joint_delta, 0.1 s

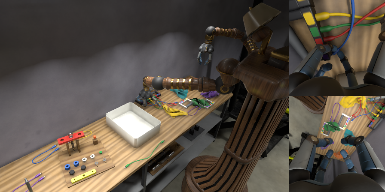R joints 45 105 -72 120 112 -97 90, 537 -125 486, 0 0 -100, 98 -20 0, 44, tips 0 -32 178, 31 0 179, 0 31 178, -32 0 179. L joints 37 79 -112 66 88 -67 74, 793 323 18, -2 3 -100, -74 -68 0, 163, tips 0 148 155, 13 2 177, 0 -34 132, -14 1 178. Torso joints 398. Base. Camera -480 1331 1170, 66 -52 -54, -59 -81 5

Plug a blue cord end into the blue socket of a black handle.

R500500500500500500500501t500500500i500500500m500500500r500500500 L497498500493501498500499t500500500i490496494m500500500r516499490 B500500500
